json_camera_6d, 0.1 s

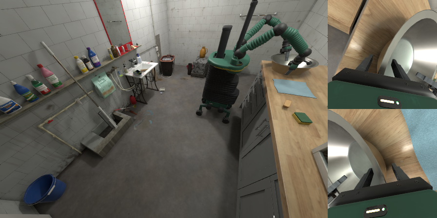R 1339 -408 1180, 41 31 86, -51 86 -7, 65. L 1478 -600 1347, 13 96 24, -26 27 -93, 65. Base. Camera 1648, -9 -69 -71
{"right": {"position": [1.339, -0.408, 1.180], "rotation": [0.754, 0.410, -0.514, -0.512, 0.856, -0.068], "gripper": 0.065}, "left": {"position": [1.478, -0.600, 1.347], "rotation": [0.958, -0.055, -0.281, -0.257, 0.269, -0.928], "gripper": 0.065}, "base": [0.000, 0.000, 0.000]}

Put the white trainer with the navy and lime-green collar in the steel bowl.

{"right": {"position": [1.337, -0.409, 1.177], "rotation": [0.754, 0.410, -0.513, -0.512, 0.856, -0.068], "gripper": 0.065}, "left": {"position": [1.477, -0.602, 1.347], "rotation": [0.959, -0.052, -0.279, -0.255, 0.271, -0.928], "gripper": 0.065}, "base": [0.000, 0.000, 0.000]}
